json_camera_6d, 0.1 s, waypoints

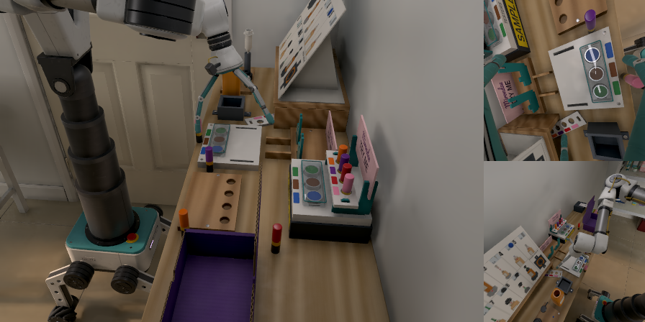R 5 -106 1063, 28 88 38, -56 -17 81, 175, tips 0 -124 183, 107 62 182, -108 62 182. Base. Camera 1486, 1 -79 -61
{"arm": {"position": [0.005, -0.106, 1.063], "rotation": [-0.778, 0.435, -0.454, -0.565, -0.167, 0.808], "gripper": 0.175, "thumb": [0.000, -0.124, 0.183], "index": [0.107, 0.062, 0.182], "middle": [-0.108, 0.062, 0.182]}, "base": [0.000, 0.000, 0.000]}

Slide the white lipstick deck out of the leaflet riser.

{"arm": {"position": [0.030, -0.115, 1.067], "rotation": [-0.673, 0.529, -0.517, -0.619, -0.021, 0.785], "gripper": 0.175, "thumb": [0.000, -0.125, 0.183], "index": [0.107, 0.062, 0.182], "middle": [-0.107, 0.062, 0.182]}, "base": [0.000, 0.000, 0.000]}
